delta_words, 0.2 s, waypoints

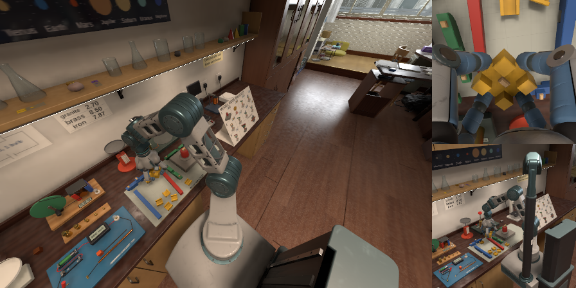R -324 650 417, -1 100 0, -100 -1 -1, 49, tips 0 -34 156, 34 0 157, 0 34 157, -34 0 157. Base. Camera 778, 0 72 69, 100 0 0

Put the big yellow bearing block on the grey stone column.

R right 18 up 18 away 26 ccw 9 tipright 1 close 15t500526488i460500477m500461478r540500477 B500500500
